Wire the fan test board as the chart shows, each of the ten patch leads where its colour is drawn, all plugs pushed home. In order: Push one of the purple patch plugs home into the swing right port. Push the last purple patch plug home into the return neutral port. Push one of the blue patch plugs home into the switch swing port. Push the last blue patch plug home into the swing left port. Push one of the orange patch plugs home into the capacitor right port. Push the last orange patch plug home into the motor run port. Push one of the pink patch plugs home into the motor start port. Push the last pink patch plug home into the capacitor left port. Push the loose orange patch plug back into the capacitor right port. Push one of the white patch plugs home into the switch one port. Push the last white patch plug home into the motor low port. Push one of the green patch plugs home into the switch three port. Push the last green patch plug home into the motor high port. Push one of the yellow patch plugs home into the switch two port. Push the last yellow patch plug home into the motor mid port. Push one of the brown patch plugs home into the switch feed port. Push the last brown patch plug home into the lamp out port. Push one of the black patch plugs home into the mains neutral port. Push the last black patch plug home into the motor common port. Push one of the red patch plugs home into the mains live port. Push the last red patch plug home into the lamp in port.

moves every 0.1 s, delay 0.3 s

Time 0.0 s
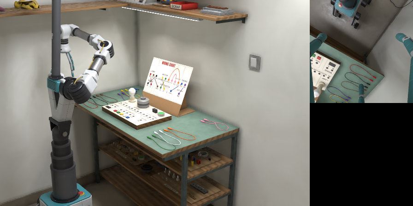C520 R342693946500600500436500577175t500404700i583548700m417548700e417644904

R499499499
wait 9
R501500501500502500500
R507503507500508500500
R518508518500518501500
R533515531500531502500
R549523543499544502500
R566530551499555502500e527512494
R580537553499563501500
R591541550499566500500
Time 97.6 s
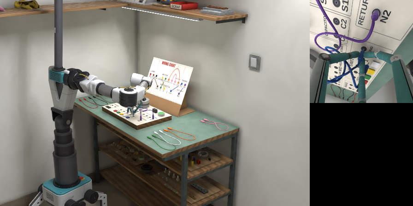C520 R458761929488592537408504461007t500490699i508508699m494505698e457693815

Rt500514495i485488493m514490494
Rt500516494i483487492m516489492
Ri482486492m517489492
Rt500516494
hold
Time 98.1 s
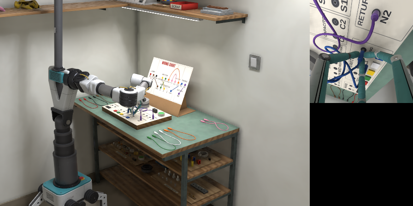C520 R458762930488592537408504461007t500490699i508508698m493505698e457693815

R499501501
R499502501499500500500
R499503501497500499500
R498504502492500497500
R498504503488500496500
R497503504487500496500
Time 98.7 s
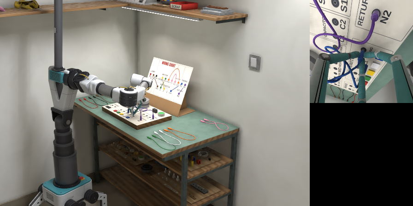C520 R458762930488592536408504461007t500490699i508508698m494505698e457693815

R498503503489500497500
hold
hold
hold
hold
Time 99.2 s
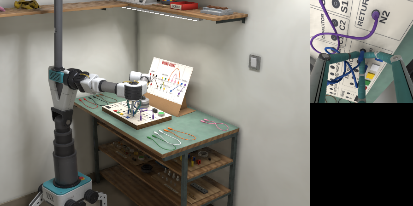C520 R458763930493597523408502461006t500490698i507508698m494505698e464686825

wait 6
R499501500t500514495i485487493m514490494
R499499500498500499500t500507498i493492497m506495498
R498493501493500498500t500498500i502497500m497500501
R498487502487500496500t500496501i505499501m494502502
R498481503484500495500t500496501i506499501m493502502
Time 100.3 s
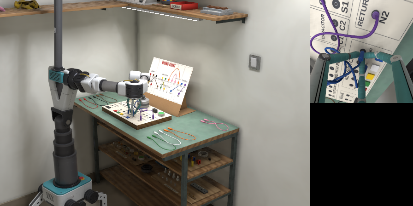C520 R458763930493598521408502461006t500490698i507508699m494505698e465685826

R498479504484500494500m494502501
R498485502489500496500t500499500i501500500m498501500
hold
Rm501500500
Rt500503500i497499500m503498500
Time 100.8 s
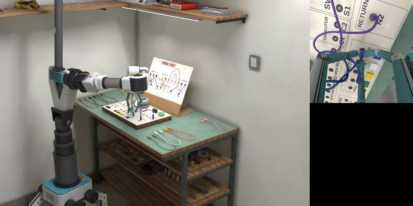C520 R458757930499600503408500460017t500485700i513507700m486508700e472675842

Rt500505500i495498500m505497500
Rt500505500m505497500
Rt500505500i495497500m505497500
R498498500t500505500i496497500m505497500
Rt500505500i495497500m501499500
